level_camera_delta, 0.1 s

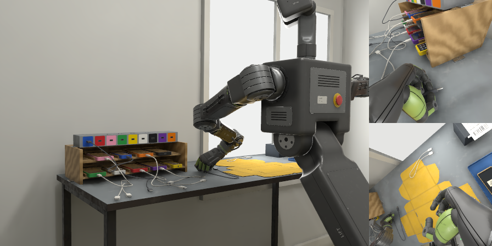R 504 38 1844, -72 42 -55, -4 77 64, 8, tips 17 31 107, 18 64 108, 7 43 74, -10 40 66, -22 39 59. L 88 306 1653, -23 89 39, 88 1 48, 0, tips 18 -35 106, 20 -54 108, 7 -44 69, -10 -40 61, -21 -40 55. Base. Camera 303, 0 5 100, 100 -1 0

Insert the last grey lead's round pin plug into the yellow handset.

R500500500500500500501t500499500i500500500m500500500r500500500l500500500 L500488500500500500500t500493497i500508496m500500497r500500497l500500498 B500500500
